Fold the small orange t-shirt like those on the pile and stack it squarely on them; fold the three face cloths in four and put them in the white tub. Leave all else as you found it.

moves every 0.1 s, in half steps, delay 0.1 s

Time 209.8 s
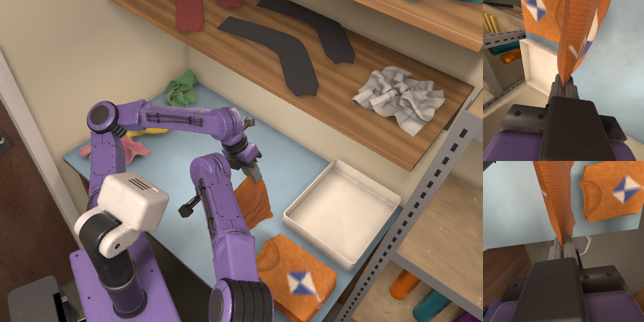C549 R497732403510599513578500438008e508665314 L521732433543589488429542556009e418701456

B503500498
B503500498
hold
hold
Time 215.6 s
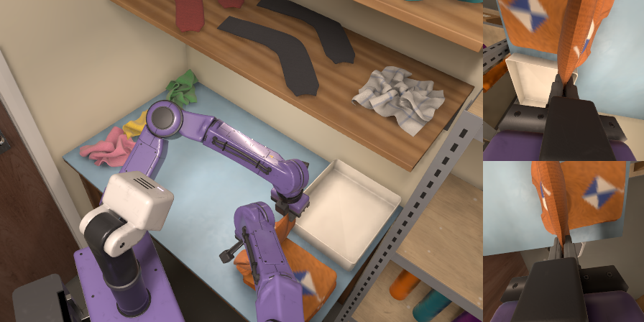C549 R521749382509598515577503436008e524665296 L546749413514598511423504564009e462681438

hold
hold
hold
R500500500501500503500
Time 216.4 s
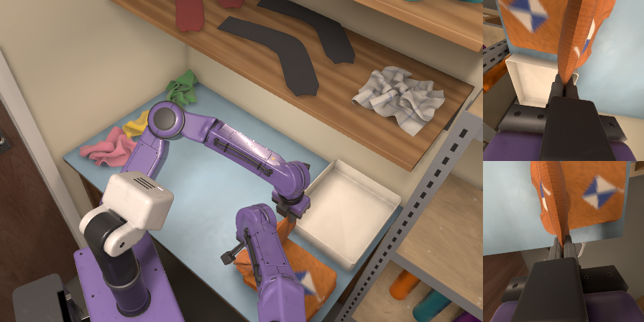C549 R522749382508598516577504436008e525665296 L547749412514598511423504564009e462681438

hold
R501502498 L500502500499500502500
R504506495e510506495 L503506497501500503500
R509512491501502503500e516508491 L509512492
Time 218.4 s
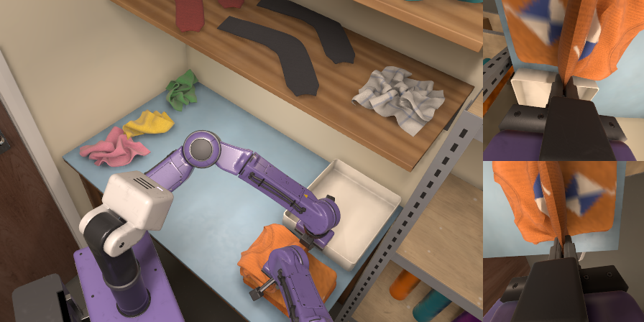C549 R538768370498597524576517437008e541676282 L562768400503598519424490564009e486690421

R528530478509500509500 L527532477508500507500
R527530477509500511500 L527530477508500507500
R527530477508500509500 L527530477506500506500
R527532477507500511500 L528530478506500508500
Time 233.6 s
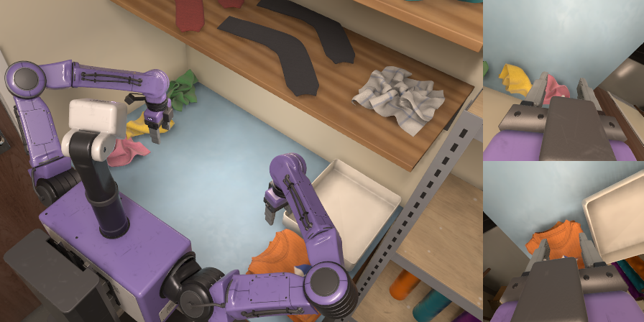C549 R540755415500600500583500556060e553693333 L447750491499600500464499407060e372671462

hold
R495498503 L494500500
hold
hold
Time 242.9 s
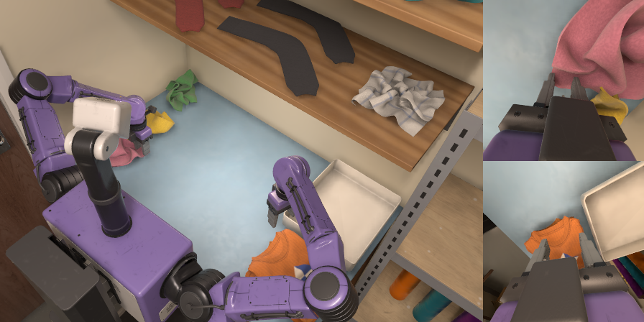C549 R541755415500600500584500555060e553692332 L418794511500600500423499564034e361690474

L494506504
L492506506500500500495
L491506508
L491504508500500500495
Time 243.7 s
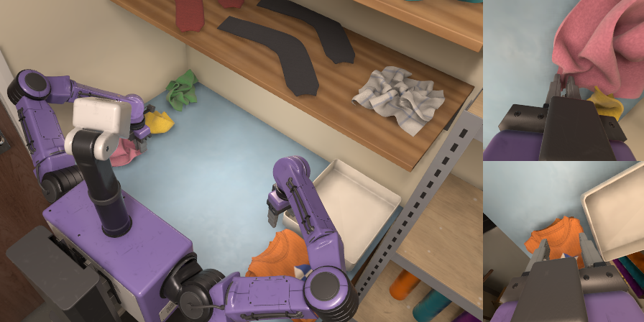C549 R541755415500600500584500555060e553692332 L416794513500600501424500564014e360691474

L489506507
L489506507500500500497
L491506508
L492506506
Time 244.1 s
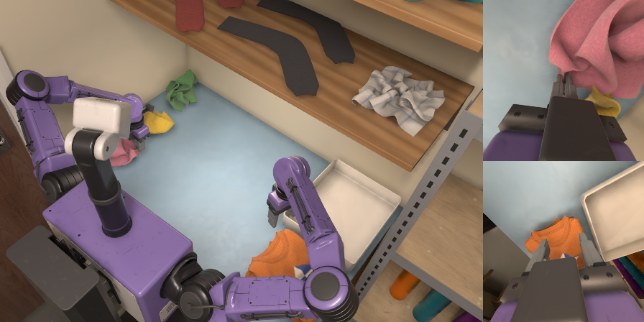C549 R541755415500600500584500555060e553692332 L415794514500600501424500564006e359691473

hold
hold
L497506501500500500490
hold
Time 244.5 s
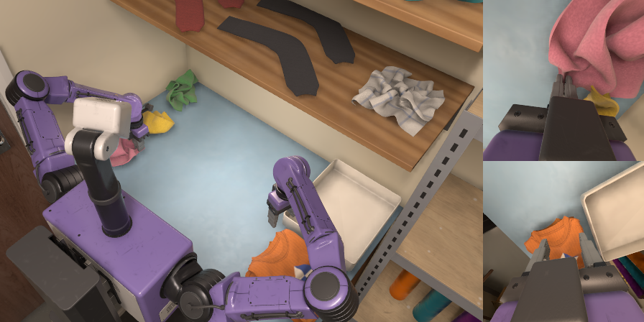C549 R541755415500600500584500555060e553692332 L415794514500600501423500564004e359691473

L497508501
L497506501
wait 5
L501500496499498502500
L508492490
L522476480497496501500
L534458467498492499500
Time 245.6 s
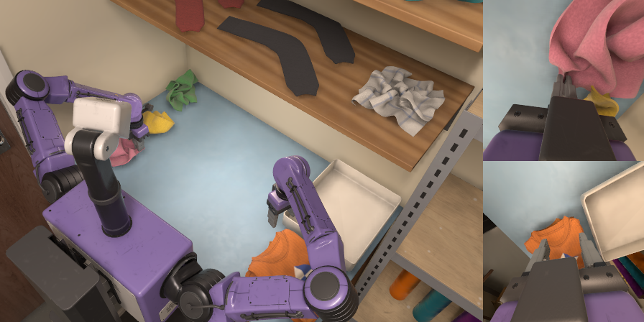C549 R541755415500600500584500555060e553692332 L415793513500600501423499564004e359690473

L547440455498490499500
L556432445498488499500
L563428439500484500500
L564428435500482500500
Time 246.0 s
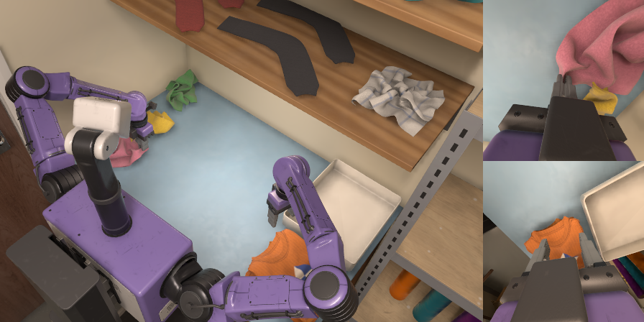C549 R541754415500600500584500555060e553692332 L423784507500600500420500560004e363683470

L563430431498478499500
L562432428498476499500
L560434427498474499500
L563434426500474500500
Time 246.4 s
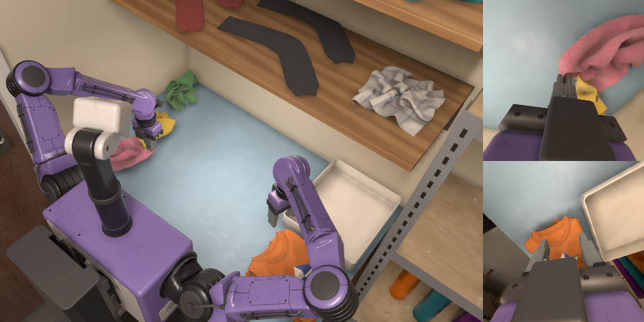C549 R541755415500600500584500555060e553692332 L433773496500600500414500550004e369674464

L563436424498474499500
L564436422498474499500
L562436422497474501500
L561434424498474499500e535464457
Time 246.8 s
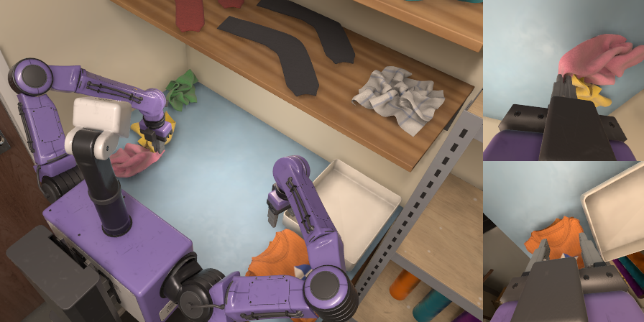C549 R541755415500600500584500555060e553692332 L443763484500600500407500538004e375666457

L563434424498474499500e527476469
L563434426500474500500e518488483
L562432428501472498500e513494494
L561430430501470496500e511496497
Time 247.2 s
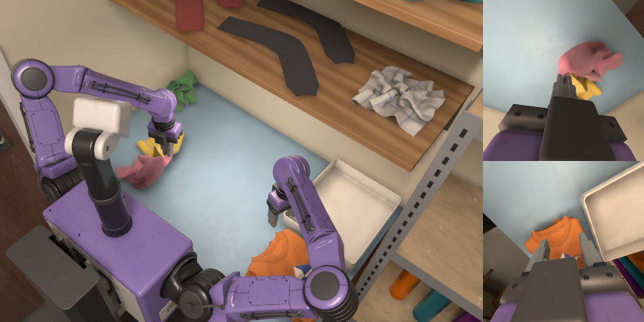C549 R541755415500600500584500555060e553692332 L453753473500600500403500525004e379663453

L561428432503470492500e511496497
L561426432505470491500e514496496
L563424432505470491500e518496496
L562424434505470491500e523496495
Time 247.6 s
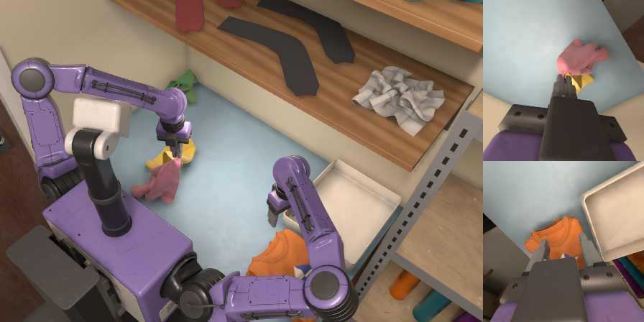C549 R541755415500600500584500555060e553692332 L462742462503600503400503509004e381662452

L560424434505470491500e529494495
L560424436506470489500e532494494
L560422436508470490500e537492491
L559422437506470489500e543492491
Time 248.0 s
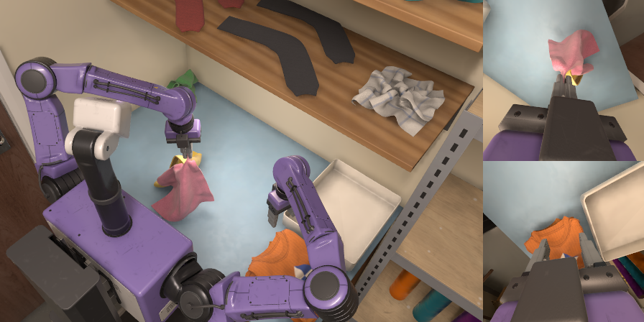C549 R541755415500600500584500555060e553692332 L472730452507600507401507493004e386661451

L556426441505472491500e544496494
L549432447504474493500e544498496
L537448460504480495500e536500499
L526462473502486494500e525500500
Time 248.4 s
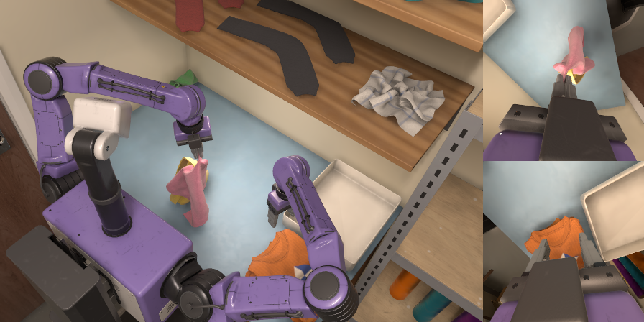C549 R541755415500600500584500555060e553692332 L481718443510599512403512479004e393660450

L514480484501492496500e515502501
L507490492
hold
hold
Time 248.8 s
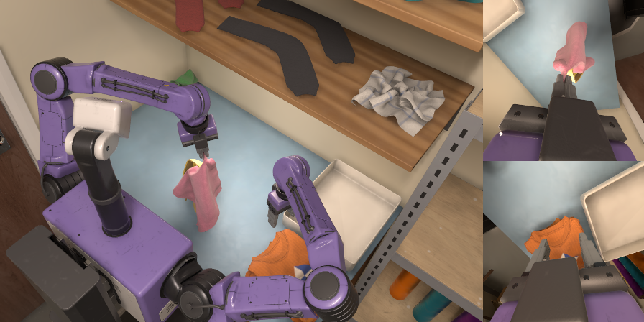C549 R541755415500600500584500555060e553692332 L483715440511599513404514475004e395660450

hold
hold
hold
L500500500500498500500
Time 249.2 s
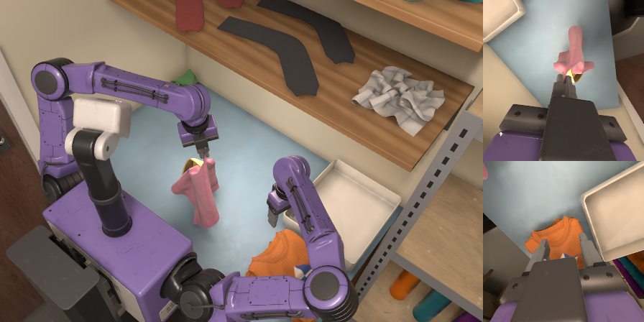C549 R541755415500600500584500555060e553692332 L483715440511599513404514475004e395660450

hold
hold
hold
hold
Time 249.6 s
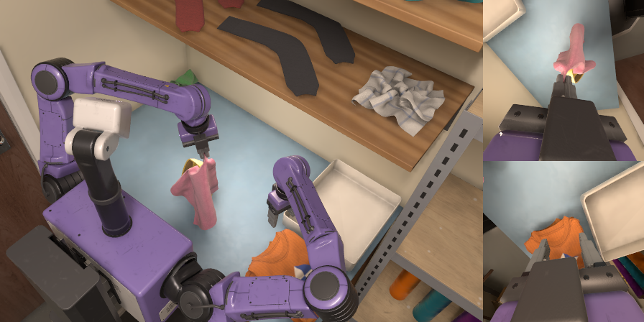C549 R541755415500600500584500555060e553692332 L483715440511599513404514474004e395660450

hold
hold
hold
hold
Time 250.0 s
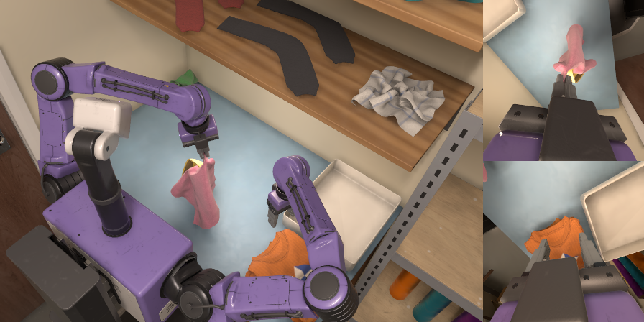C549 R541755415500600500584500555060e553692332 L483715440511599513404514474004e395660450

hold
hold
hold
hold
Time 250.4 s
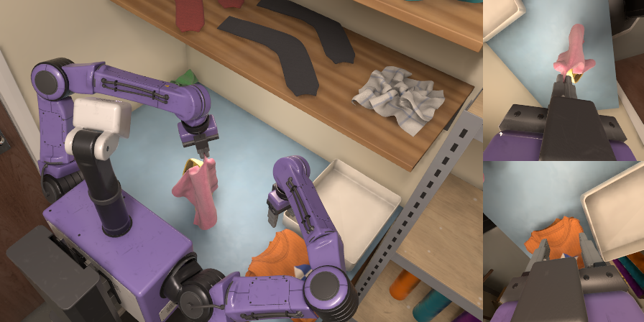C549 R541755415500600500584500555060e553692332 L483715440511599513404514474004e395660450

hold
hold
hold
hold
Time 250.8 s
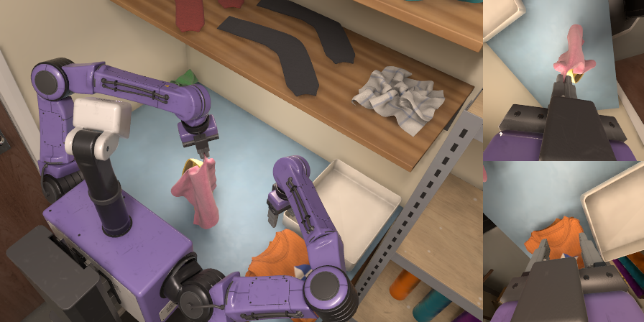C549 R541755415500600500584500555060e553692332 L483715440511599513404514474004e395660450

hold
hold
hold
hold
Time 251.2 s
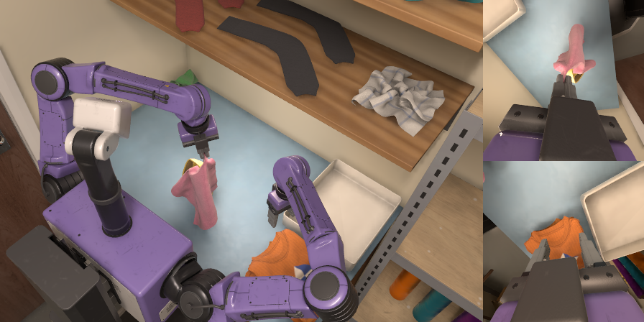C549 R541755415500600500584500555060e553692332 L483715440511599513404514474004e395660450

hold
hold
hold
hold
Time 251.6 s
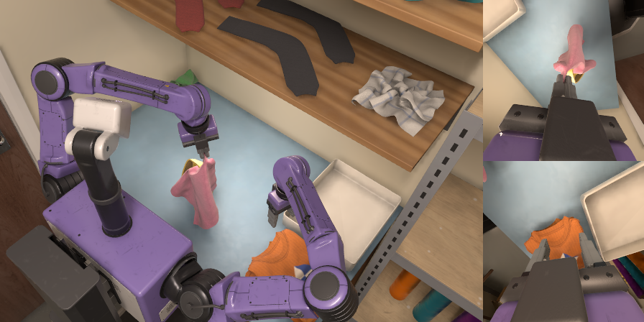C549 R541755415500600500584500555060e553692332 L483715440511599513404514474004e395660450

hold
hold
hold
hold
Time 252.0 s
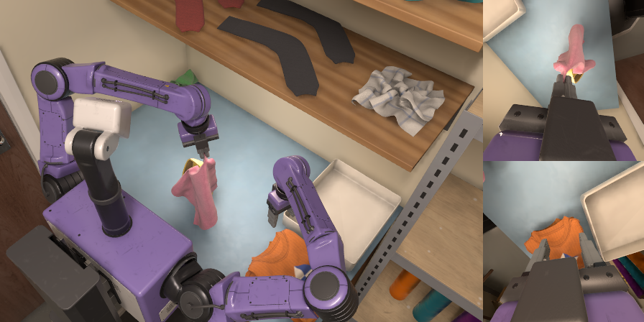C549 R541755415500600500584500555060e553692332 L483715440511599513404514474004e395660450

hold
hold
hold
R500500506500496500500
R499500515502490501500
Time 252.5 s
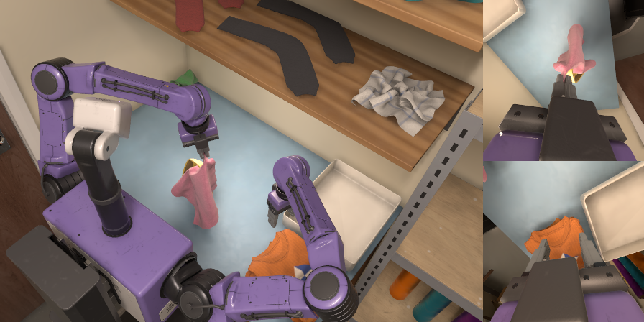C549 R541755415500600500584500555060e553692333 L483715440511599513404514474004e395660450

R499500529504482501500
R498500544506472502503
R495500558507462504500
R494502568509454505500
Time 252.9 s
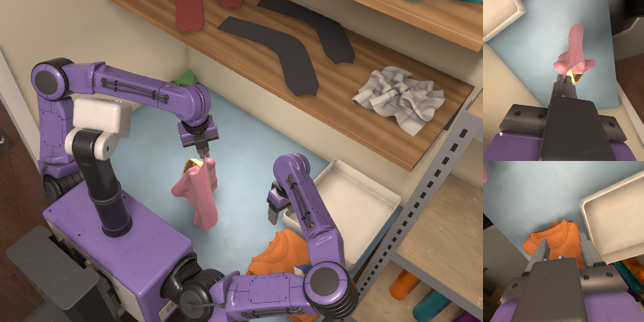C549 R540755419499600501577500563063e553692337 L483715440511599513404514474004e395660450

R492504573511452506500
R490504575513450506504
R485506575513450504500
R482506574513448504500
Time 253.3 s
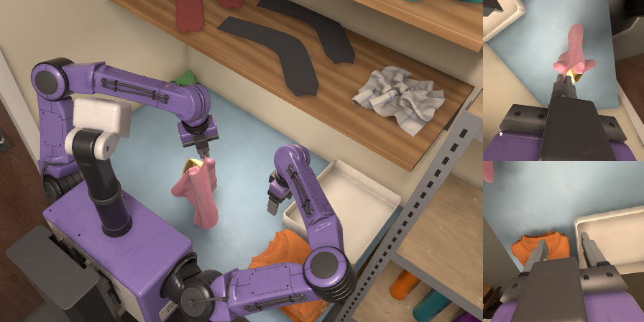C549 R539755431495600505559499581067e554693346 L483715440511599513404514474004e395660450

R476506572511448504500e506520559
R473508569511448506503
R467508567511448506500
R464510564513448506500
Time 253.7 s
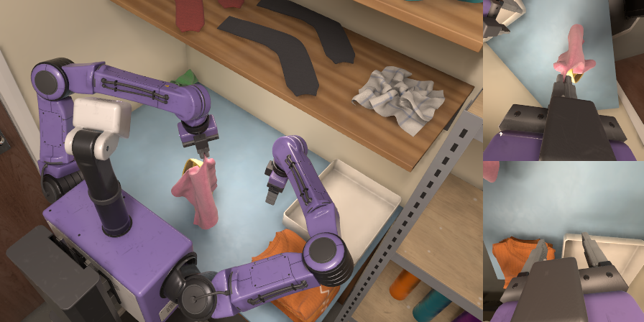C549 R536756442490599509534495594070e555695356 L483715440511599513404514474004e395660450

R459512560514450509500
R455514559515450513500
R453520558514452515500
R451524559514452515503
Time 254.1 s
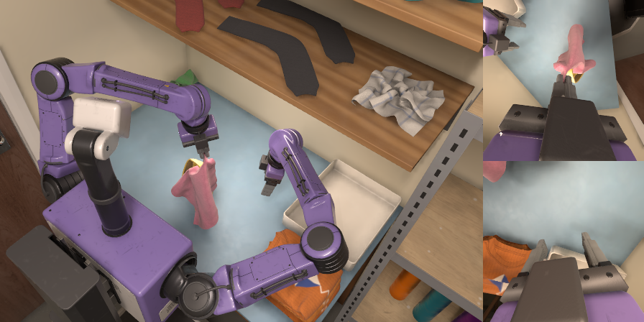C549 R529758451482598511508490599070e554699364 L483715440511599513404514474004e395660450

R448530561514452515500
R446534562514452515500e492548561
R444538561514452515500e489554564
R442542561514452515500
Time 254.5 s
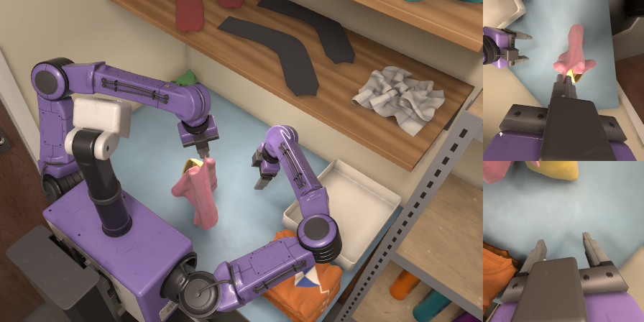C549 R521763461471595512483483597073e553706373 L483715440511599513404514474004e395660450

R439546562513450517500
R437550561513450517500
R435554563514452515500
R433556562514452515500
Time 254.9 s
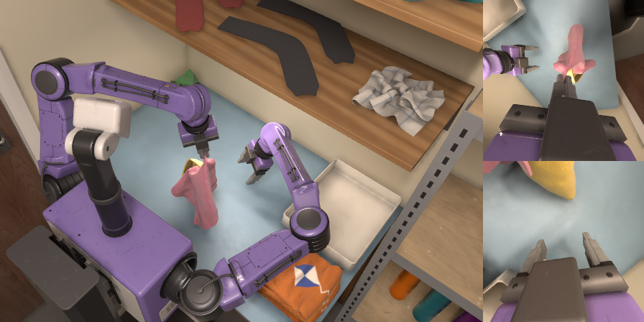C549 R512770470460591508459474588073e549715385 L483715440511599513404514474004e395660450

R436554559512456515500
R442550552511460512500
R453538541509470509500
R465528528508478507500
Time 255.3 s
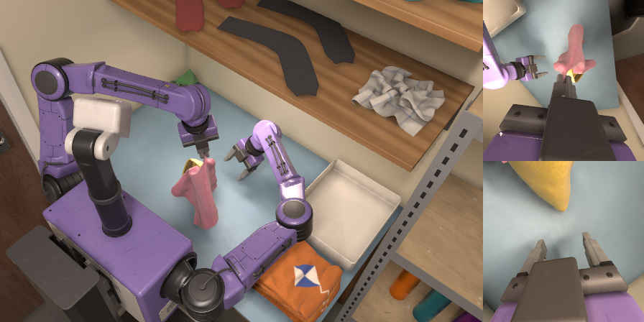C549 R502778479452588503442466574073e540723396 L483715440511599513404514474004e395660450

R480516515
hold
hold
hold
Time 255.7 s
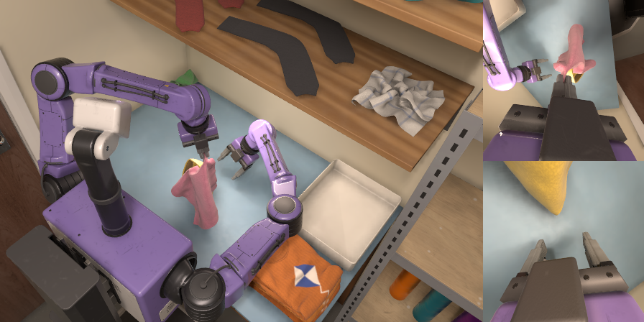C549 R499781482450586502438462569073e538725398 L483715440511599513404514474004e395660450

hold
R494504500497498501500
R490508499496496505500
R477516494493492508500
R468522489490488511500e480532516
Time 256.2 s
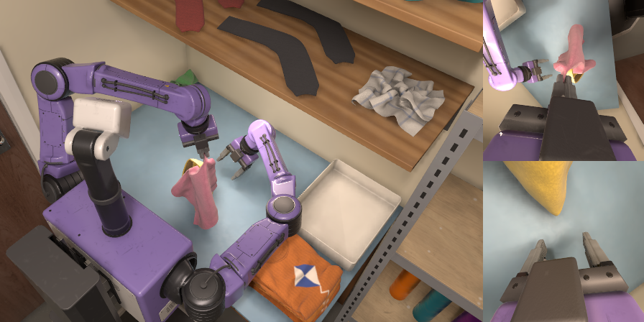C549 R498782482448586500438462568073e537726399 L483715440511599513404514474004e395660450

R458526482487484515500e474536521 Le499500502
R450528473484482518500
R447522463486486516500
R444518452490490511494
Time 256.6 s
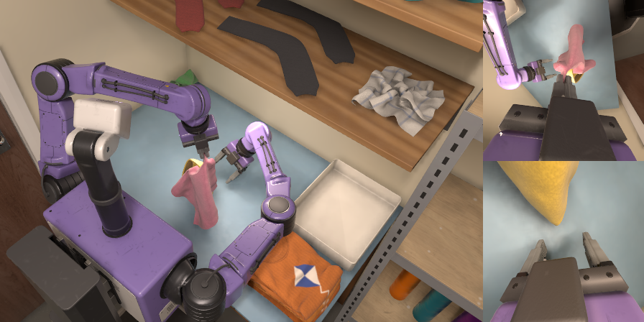C549 R491785479442581490435462566073e533731402 L483715440511599513404514474004e395660450

R451514450494494506500
R458510454497496503462
R469514466
R481516481
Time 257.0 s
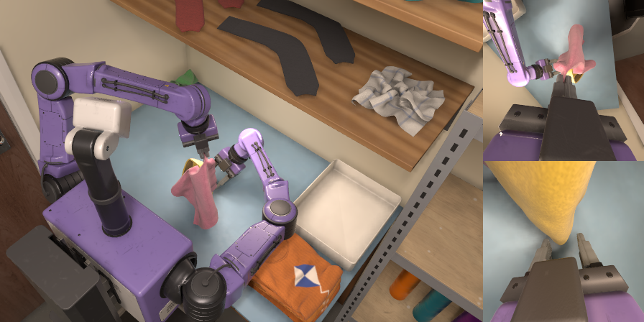C549 R484788472440578485434462565033e537732399 L483715440511599513404514474004e395660450

R490516492500500500500
hold
hold
R498500499500500500490
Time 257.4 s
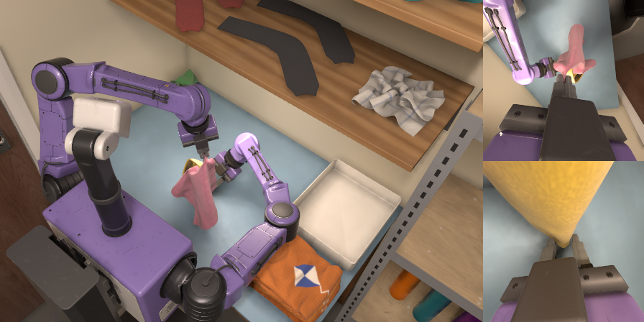C549 R482790470440578485434462565033e537733398 L483715440511599513404514474004e395660450

R500500500500500500490
R500500500500500500490
R500500500500500500490
R500500500500500500495
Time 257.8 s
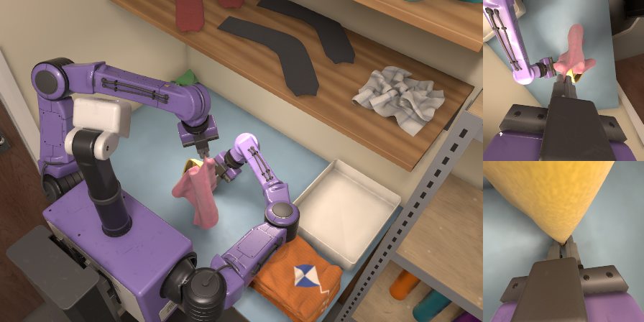C549 R482790470440578485434462565013e537733399 L483715440511599513404514474004e395660450

hold
R500500500500500500495
hold
hold
